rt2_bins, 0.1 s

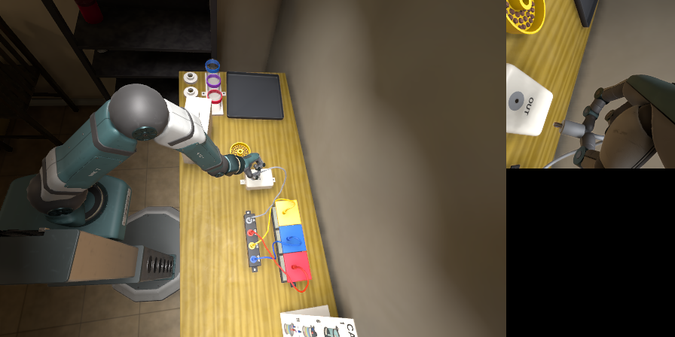R 216 -550 951, -34 -63 -70, 87 -49 2, 0, tips 18 36 106, 23 51 108, 6 44 63. Base. Camera -133 -382 1818, 39 -14 -91, -4 -99 14

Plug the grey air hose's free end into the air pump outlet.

0 131 127 127 113 129 130 255 128 128 128 128 128 128 128 128 128 128 128 128
